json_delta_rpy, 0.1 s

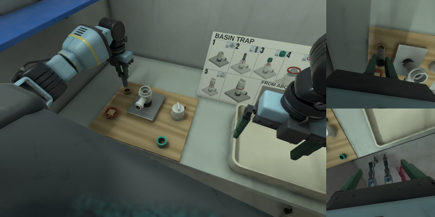R 352 -97 1105, 0 0 -100, 0 -100 0, 110. L 556 459 960, 0 0 -100, 0 -100 0, 24. Base. Head 26 50. Camera 99 34 1426, 58 28 -76, 43 -90 0

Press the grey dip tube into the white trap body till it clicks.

{"left": {"grip": 0.00}, "base": {"forward": 0.1, "left": -6.7, "turn_left": 0.4}}
